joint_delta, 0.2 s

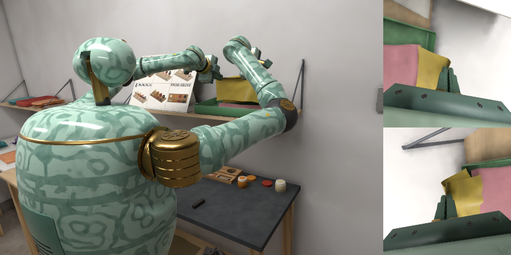R joints 98 25 -53 87 72 -107 -11, 663 -163 509, 88 0 -47, -47 1 -88, 2. L joints 125 10 -97 76 84 -84 7, 660 23 497, 89 1 -45, 45 0 89, 2. Torso joints 363. Base. Camera -304 -580 613, 74 61 -28, 61 -79 -9

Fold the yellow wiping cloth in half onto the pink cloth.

R487486493452454561456498 L475483486449471546468498 T503 B500500500
